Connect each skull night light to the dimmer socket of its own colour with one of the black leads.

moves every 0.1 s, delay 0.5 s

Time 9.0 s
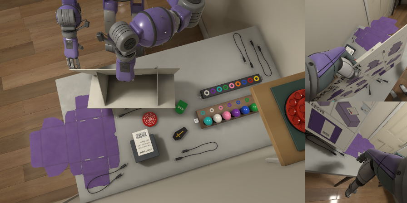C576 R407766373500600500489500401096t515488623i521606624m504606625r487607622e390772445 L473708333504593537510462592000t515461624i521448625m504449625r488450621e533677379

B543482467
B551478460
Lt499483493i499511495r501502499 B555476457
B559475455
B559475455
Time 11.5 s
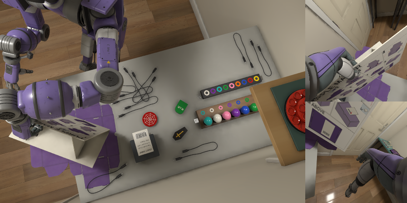C576 R343766341500600500459500409096t515488623i521606624m504606625r487607622e349772415 L394708283516593534540462584000t515462624i520448624m504449625r488450621e465677308

L505504498502513501500t501482493i500509496m501504498
L505503497501513501500
L506503497501513501500
L506503498501512501500
L505503498501512501500
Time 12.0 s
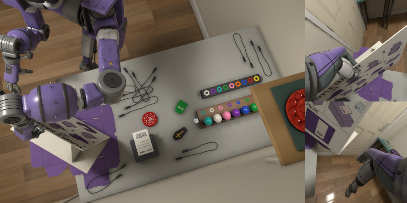C576 R343766341500600500459500409096t515488623i521606624m504606625r487607622e349772415 L396710282521592533556461574000t515462624i520448624m504449625r488450621e467680308

L505503497501512501500
L505503497502513501500
L506504497502513501500
L506504498501512501500
L505504498501512501500e503500501
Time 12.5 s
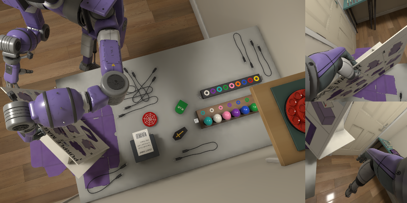C576 R343766341500600500459500409096t515488623i521606624m504606625r487607622e349772415 L399712280527592529572461558000t515462624i521448624m505449625r488450621e469683307

L505504498501513501500
L505504498501513501500
L505506498502512501500
L504506498502512501500
L504507498501512501500
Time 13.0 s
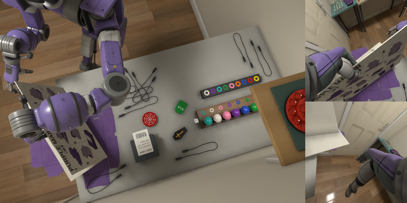C576 R343766341500600500459500409096t515488623i521606624m504606625r487607622e349771415 L402715279531592524584462539000t515461624i521448624m505449625r488451621e470685307

L503510499501511501500
L503512499501510501500
L502514499501507500500
L501514499
L500511500500501500500
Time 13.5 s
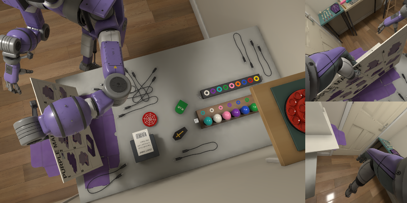C576 R343766341500600500459500409096t515488623i521606624m504606625r487607622e349771415 L405718277534592519591463517000t515461624i521448624m505449625r488451621e470687307

L500507501
hold
hold
hold
Lr499500500
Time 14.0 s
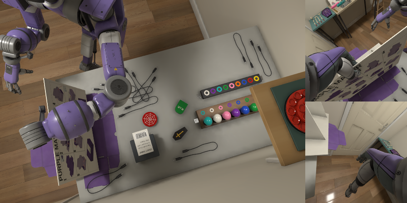C576 R343766341500600500459500409096t515488623i521606624m504606625r487607622e349771415 L406725277535592516593463507000t515461624i521448624m505449625r488451621e470691307

hold
hold
hold
L500500501
L500502502499500500500
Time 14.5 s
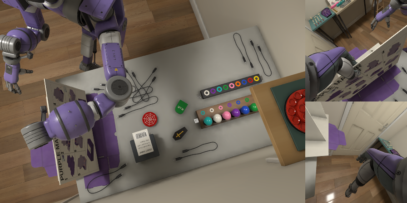C576 R343766341500600500459500409096t515488623i521606624m504606625r487607622e349771415 L406726277535592516593463507000t515461624i521448624m505449625r488451621e470692307

L499504504498500499500
L497505506497500499500
L494507506497500499500
L492507505498500498500
L489507502499500498500
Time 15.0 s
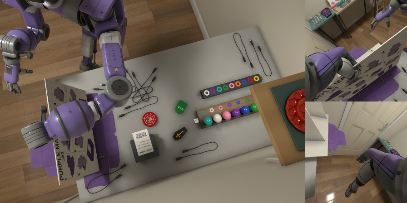C576 R343766341500600500459500409096t515488623i521606624m504606625r487607622e349771415 L406726277535592515593463507000t515461624i521448624m505449625r487450621e471692307

L487505499500500498500
L486505497
L485505497500500498500
L486506497500500498500
L487506497501500498500
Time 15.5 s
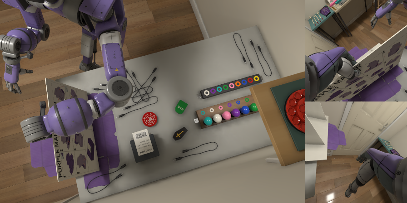C576 R343766341500600500459500409096t515488623i521606624m504606625r487607622e349771415 L403730279538592511592461509000t515461624i521448624m505449625r487450621e470693307

L488506497501500498500i499510496m500503499r501501500
L491506497
L494504498500500499500
L496502499
Li499511495m500504498r500502499
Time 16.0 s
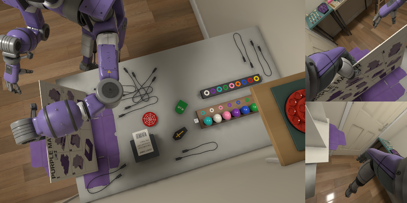C576 R343766341500600500459500409096t515488623i521606624m504606625r487607622e349771415 L395733278541590512590458508000t515461624i521448624m505449625r487450621e461694305

hold
hold
hold
hold
hold
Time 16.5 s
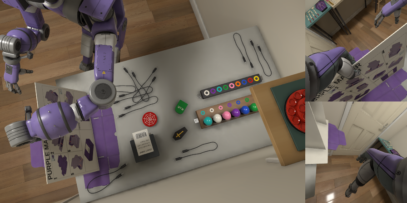C576 R343766341500600500459500409096t515488623i521606624m504606625r487607622e349771415 L392735277543590513590456508000t515461624i521447625m504448625r488450621e457694305

hold
L500500500
L499501500
L499502500
L500503500e501498500
L500503500
L501502500
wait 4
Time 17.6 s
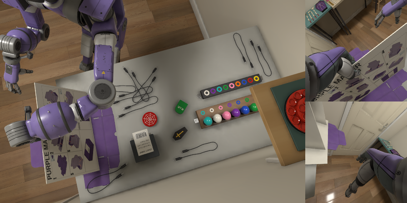C576 R343766341500600500459500409096t515488623i521606624m504606625r487607622e349771415 L392736277542590513590456508000t515461624i520447625m504449625r488450621e457694305

hold
L500500500
Lt500484494i500511495r500502499
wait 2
Lt500490496i499507497m500502499r500501499
L501501500t500498500i499501500m500501500r501500500
Lt500501500i500499500m500499500r500499500
Lt500501500i500498500m500498500r500498500
Lt500502500i500498500m500497500r500497500
Lt500502500i500497500m500497500r500497500
Lt500507500i500492500m500490500r500490500
Lt500513500i500487500m500485500r500488500
Lt500517500i500483501m500482500r500485500
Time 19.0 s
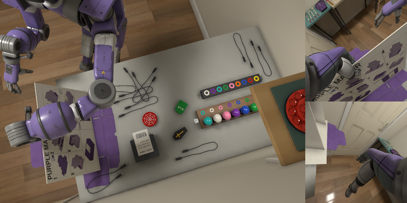C576 R343766341500600500459500409096t515488623i521606624m504606625r487607622e349771415 L392736277542590513590456508001t515463624i521446625m504448625r487449621e457694305

Lt500518500i500482501m500482500r500484501
Lt500512500r500486501
Lt500506500m500493500r500488500
Lr500493500
hold
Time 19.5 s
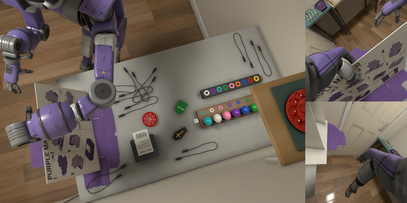C576 R343766341500600500459500409096t515488623i521606624m504606625r487607622e349771415 L392736277542590513590456508028t515475624i521432625m504432625r487436621e457694305

hold
hold
hold
hold
hold
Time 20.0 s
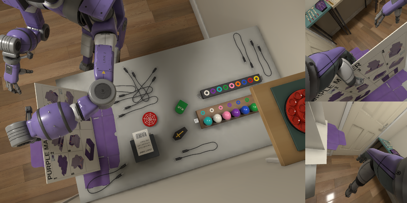C576 R343766341500600500459500409096t515488623i521606624m504606625r487607622e349771415 L392736277542590513590456508052t515487624i521420626m504420625r487419622e457694305

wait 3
L500499500
L499498500
L497495500
L495491499
L493487498
L490483497
L488479497
L486475497
L486475497
L488478497
